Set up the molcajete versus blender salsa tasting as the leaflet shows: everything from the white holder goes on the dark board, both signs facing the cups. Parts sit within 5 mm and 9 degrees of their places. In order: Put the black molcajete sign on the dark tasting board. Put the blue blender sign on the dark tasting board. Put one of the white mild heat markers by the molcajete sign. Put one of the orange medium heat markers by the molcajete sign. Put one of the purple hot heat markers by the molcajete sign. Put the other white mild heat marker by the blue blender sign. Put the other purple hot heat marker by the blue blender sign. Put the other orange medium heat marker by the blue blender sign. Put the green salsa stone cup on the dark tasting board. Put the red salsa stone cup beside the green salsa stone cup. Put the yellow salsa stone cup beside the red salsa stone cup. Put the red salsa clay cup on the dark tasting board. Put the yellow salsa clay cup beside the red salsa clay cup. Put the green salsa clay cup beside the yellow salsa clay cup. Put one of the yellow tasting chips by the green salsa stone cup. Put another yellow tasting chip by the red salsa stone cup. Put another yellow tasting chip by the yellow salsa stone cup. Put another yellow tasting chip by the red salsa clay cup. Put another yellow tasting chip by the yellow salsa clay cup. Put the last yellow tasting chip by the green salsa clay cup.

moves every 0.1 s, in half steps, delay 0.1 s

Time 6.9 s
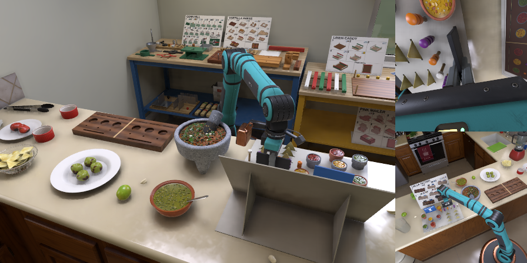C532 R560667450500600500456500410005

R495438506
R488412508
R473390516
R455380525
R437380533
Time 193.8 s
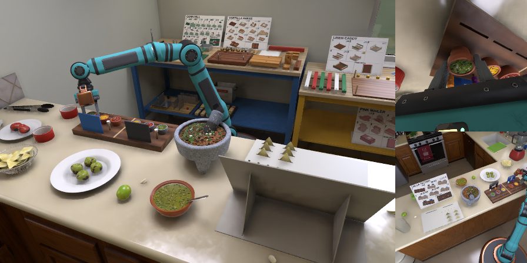C532 R358671562510595472595500532050

hold
hold
hold
R503498500500500500514
hold
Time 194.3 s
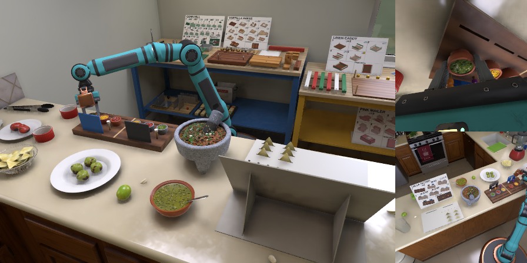C532 R358673562510595471595500532050

hold
hold
R503496500
R502484501
R503470500
R507442498
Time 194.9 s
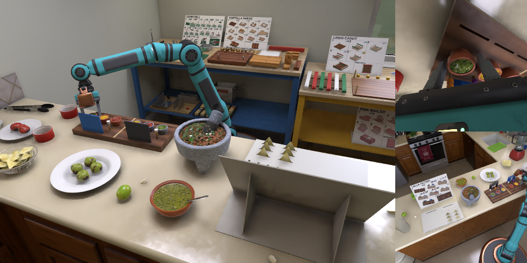C532 R358672562510595472595500532064

R518420494
R547408482502496501500
R578408469502494501500
R607422457503490503500
R622434452503490503500
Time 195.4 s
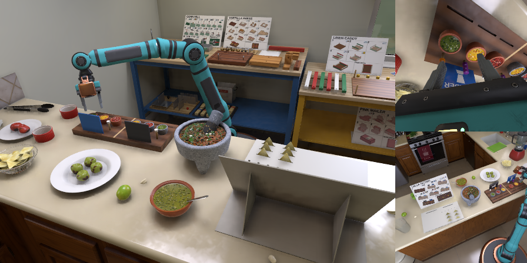C532 R366657559510596472594500534064

R632450449504488501500
R636458448504488501500
R637464446504486501500
R639468445504488501500
R639472445504486501500
